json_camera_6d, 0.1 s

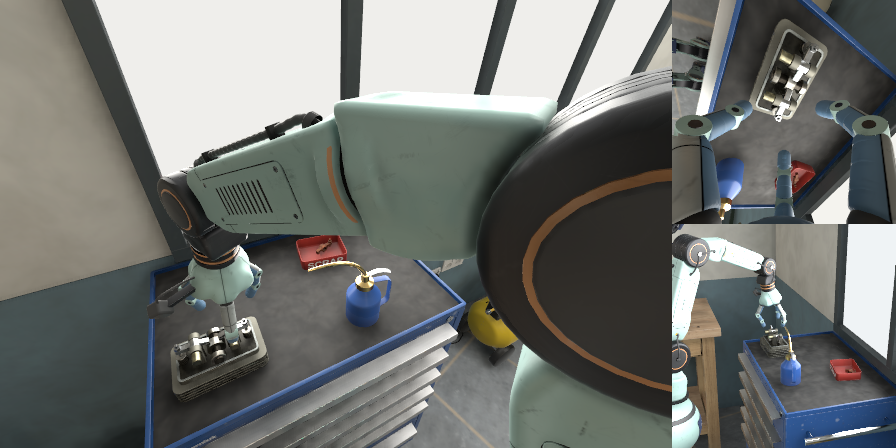R -187 148 500, -16 72 68, -39 -68 63, 81, tips 0 -49 147, 42 24 147, -41 24 147. Base. Camera 566, 0 -81 -58
{"arm": {"position": [-0.187, 0.148, 0.500], "rotation": [-0.909, 0.162, -0.383, -0.385, -0.677, 0.627], "gripper": 0.081, "thumb": [0.000, -0.049, 0.147], "index": [0.042, 0.024, 0.147], "middle": [-0.041, 0.024, 0.147]}, "base": [0.000, 0.000, 0.000]}

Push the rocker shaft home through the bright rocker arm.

{"arm": {"position": [-0.178, 0.135, 0.480], "rotation": [-0.892, 0.112, -0.438, -0.349, -0.785, 0.511], "gripper": 0.081, "thumb": [0.000, -0.049, 0.147], "index": [0.042, 0.025, 0.147], "middle": [-0.041, 0.024, 0.147]}, "base": [0.000, 0.000, 0.000]}
